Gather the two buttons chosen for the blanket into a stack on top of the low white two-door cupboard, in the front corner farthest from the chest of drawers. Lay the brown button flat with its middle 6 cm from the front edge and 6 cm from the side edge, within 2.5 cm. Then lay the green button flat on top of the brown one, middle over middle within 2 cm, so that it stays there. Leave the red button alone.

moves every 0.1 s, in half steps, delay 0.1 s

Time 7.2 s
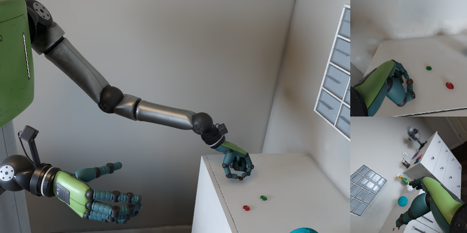C526 R483606388590506544544502410096t515488623i521606624m504606625r487607622l472604602e352636378 L568662475519585451407500463007t518470607i518438608m506457567r490459560l478460554e454621518

hold
hold
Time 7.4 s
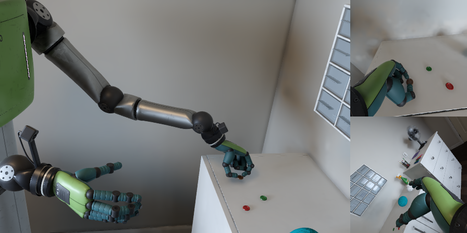C526 R483606388590507544544502410096t515488623i521606624m504606625r487607622l472604602e352636378 L568661475519585451407500463007t518470607i518438608m506457568r490459560l478459554e454621518

L497498512500498500500
L493494525500496500500
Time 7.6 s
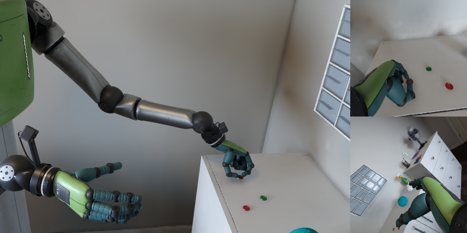C526 R483606388590507544544502410096t515488623i521606624m504606625r487607622l472604602e352636378 L568661475519585451407500463007t518470607i518438608m506457568r490459560l478459554e454621519

L488492538500494500500
L487492545500492500500
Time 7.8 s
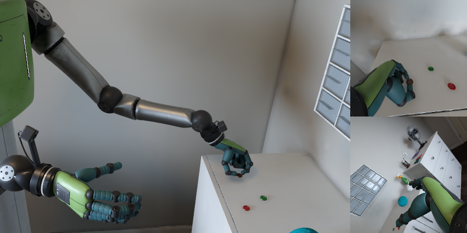C526 R483606388590506544544502410096t515488623i521606624m504606625r487607622l472604602e352636378 L567661478520585451408500462007t518470607i518438608m506457568r490459560l478459554e453622520

L485494555500490500500
L483498560500490500500
